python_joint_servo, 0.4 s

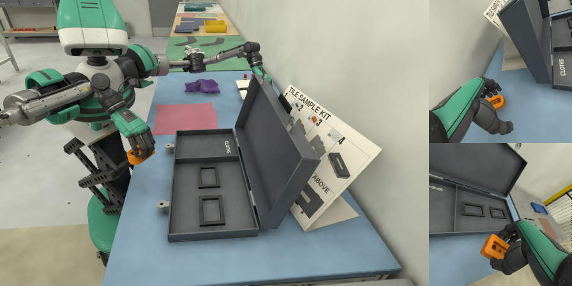R joints 122 64 -89 131 75 -84 67, 468 -166 150, 1 0 -100, 100 1 1, 42, tips 16 17 124, 21 74 126, 4 75 126, -12 75 122, -27 70 109. L joints 75 67 -37 78 88 -82 -2, 580 427 124, -11 -19 -98, -98 20 7, 74, tips 15 -3 124, 21 -94 125, 4 -91 126, -12 -92 122, -27 -92 108. Torso joints 174. Base. Camera 1009 -572 627, -45 68 -58, 83 55 0
right.servo_j([2.126, 1.121, -1.545, 2.283, 1.302, -1.461, 1.172])
right.gripper.move(0.042)
right.move_thumb(0.016, 0.017, 0.124)
right.move_index(0.021, 0.074, 0.126)
right.move_middle(0.004, 0.075, 0.126)
right.move_ring(-0.012, 0.075, 0.122)
right.move_little(-0.027, 0.070, 0.109)
left.servo_j([1.305, 1.176, -0.649, 1.365, 1.530, -1.432, -0.043])
left.gripper.move(0.074)
left.move_thumb(0.015, -0.003, 0.124)
left.move_index(0.021, -0.094, 0.125)
left.move_middle(0.004, -0.091, 0.126)
left.move_ring(-0.012, -0.092, 0.122)
left.move_little(-0.027, -0.092, 0.108)
torso.move(0.174)
base.move(0.000, 0.000, 0.000)

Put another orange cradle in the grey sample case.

right.servo_j([2.127, 1.121, -1.543, 2.284, 1.305, -1.462, 1.170])
right.gripper.move(0.027)
right.move_thumb(0.017, 0.043, 0.118)
right.move_index(0.021, 0.060, 0.123)
right.move_middle(0.005, 0.067, 0.123)
right.move_ring(-0.012, 0.071, 0.121)
right.move_little(-0.027, 0.069, 0.109)
left.servo_j([1.396, 1.031, -0.734, 1.103, 1.388, -1.307, -0.353])
left.gripper.move(0.070)
left.move_thumb(0.015, -0.007, 0.124)
left.move_index(0.021, -0.092, 0.125)
left.move_middle(0.004, -0.089, 0.126)
left.move_ring(-0.012, -0.090, 0.122)
left.move_little(-0.027, -0.091, 0.109)
